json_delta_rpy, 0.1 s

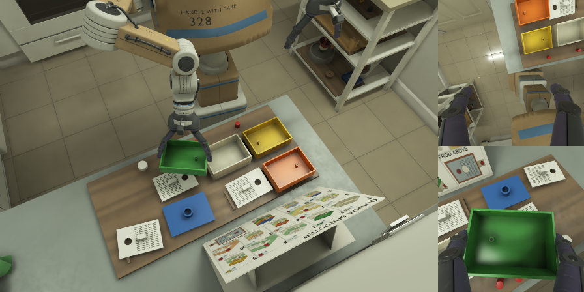R 492 -223 120, 50 -19 -85, -35 -94 0, 126, tips 0 -76 145, 0 77 145. L 356 201 352, 0 0 -100, 0 -100 0, 126, tips 0 75 146, 0 -74 147. Base. Camera 960 -238 988, -47 13 -87, 27 96 -1

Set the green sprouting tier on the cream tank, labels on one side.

{"right": {"position": {"x": -0.9, "y": 13.5, "z": 2.2}, "rotation": {"roll": 0.1, "pitch": 0.0, "yaw": 3.8}, "grip": 0.97}}
